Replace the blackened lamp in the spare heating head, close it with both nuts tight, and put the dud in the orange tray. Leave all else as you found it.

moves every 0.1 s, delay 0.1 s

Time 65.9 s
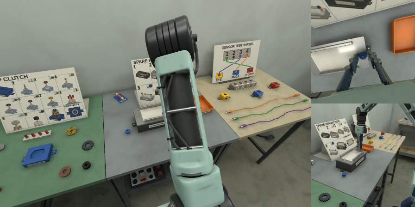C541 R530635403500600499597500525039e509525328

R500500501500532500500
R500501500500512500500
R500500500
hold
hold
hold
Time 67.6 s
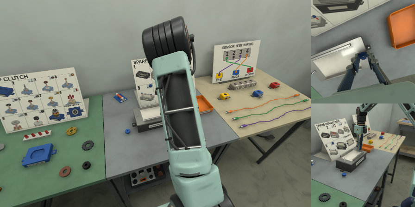C541 R530635403500600499595500530027e508525328

R501500500500445500500
R501500500500444501500
R501500500501444501500
R501500500501444501500
R501500500500445500500
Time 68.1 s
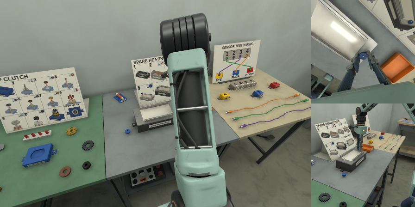C541 R530635403501600500521500598027e516523328

R501500500500444500500
R501500501500443501500e520497499
R501500501500445501500
R501500501501445501500
R501500501501444501500
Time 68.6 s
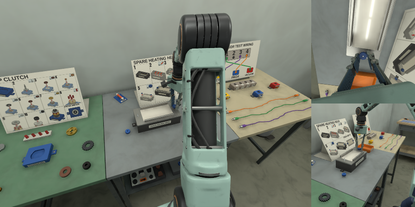C541 R530635403501600500426501568026e525522327

R501500501501444501500
R501499501501444501500
R501499501501445501500
R500499501501444501500
R500499501501445501500
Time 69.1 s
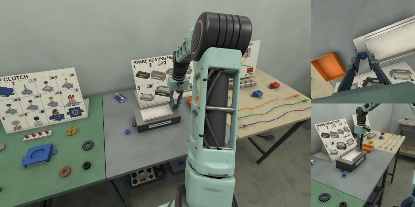C541 R530635402501600500405501469026e533522326

R500499501500445501500
R500499501500444501500
R500499501500445501500
R500499501500445501500
R500499501500445501500
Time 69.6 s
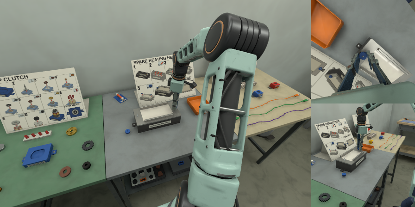C541 R530635403500600500469500405026e541523327

R500499501500444501500
R500499500500444501500
R500498500501444501500e520508500
R500498500501445501500
R500498500500445501500
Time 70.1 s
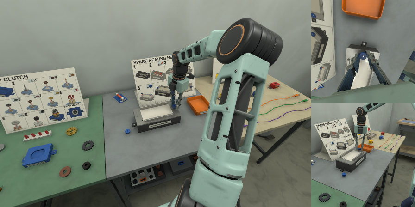C541 R531635403500600500574500433026e551527327

R500498500500452501500
R500497500501465501500
R501495500501477501500
R501494500500487501500
R500497500500493500500
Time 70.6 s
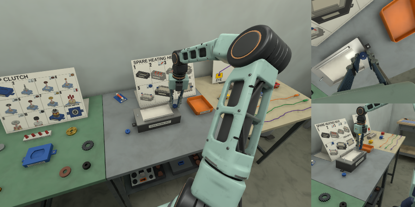C541 R531634403500600500600500503026e557530327

hold
hold
hold
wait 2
R500495500
R502490499
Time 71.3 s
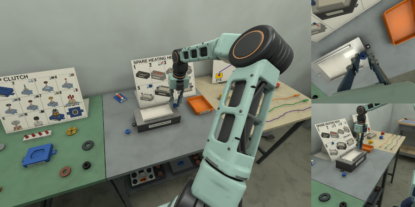C541 R531633403500600500600500509026e557530327

R509486497500504500500
R519486495499510501500
R530492493499517501500
R537503491499523500500
R532521491500527500500
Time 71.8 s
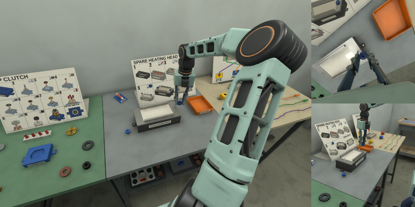C541 R536627401499600500600501499026e559526322

R523536494500528499500
R513544496499527499500
R506543498500525499500
R502536498500519499500
R501525499501511500500
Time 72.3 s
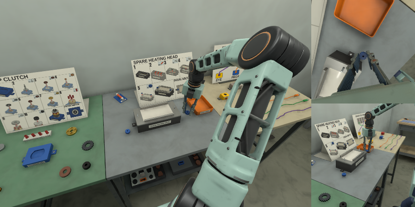C541 R550645397499600499585500447026e561530324

R500515500
R500507500
hold
R500501500
hold
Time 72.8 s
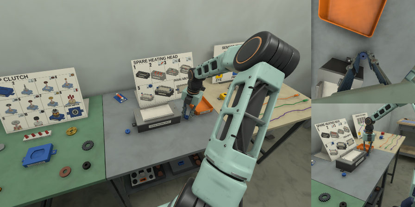C541 R550653397499600500579501439026e561532327

hold
R500501500500500500517
hold
hold
hold
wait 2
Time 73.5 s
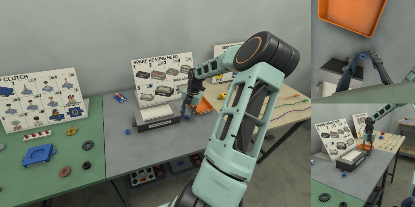C541 R550653397499600500579501439044e561532327

R500496501
R500491501500501500500
R499480500500504500500
R498468499499508500500
R491459499500511500500
R481456499500514500500
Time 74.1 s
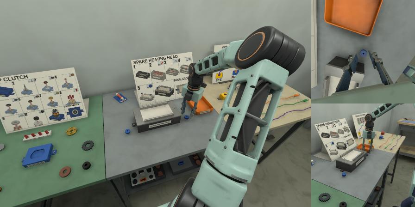C541 R549645397499600500575500434044e560528324

R467462497499516500540
R456474497499516500540
R449487496499516500540e477492500
R446495496499516500540
R445499496499515500540
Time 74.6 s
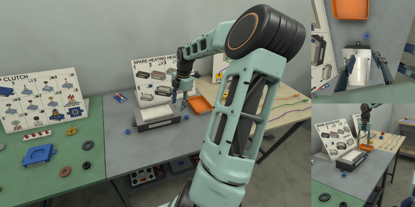C541 R531628396499600500554501416068e548519319

R447500496500515500540
R456504496500513500532
R468508497500509500500
R481510499500505501500
R493508499
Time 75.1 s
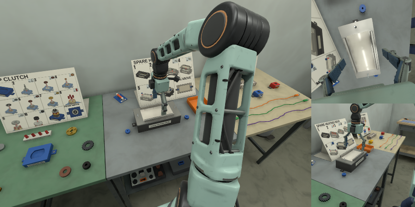C541 R505629394500600500531500405128e536519323

R499505500
hold
hold
hold
hold
hold
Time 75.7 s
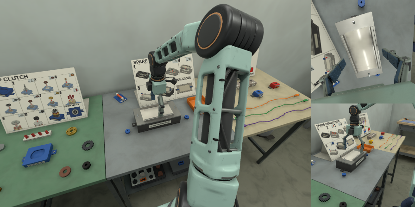C541 R504631394499600500530501404128e535520324

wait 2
R501505500
R501510501
R501516501
R500517501
R500513500
R500507500
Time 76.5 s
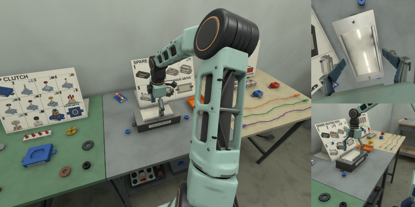C541 R504637395499600500530500404128e535522326

hold
hold
R500500500500500500474
hold
hold
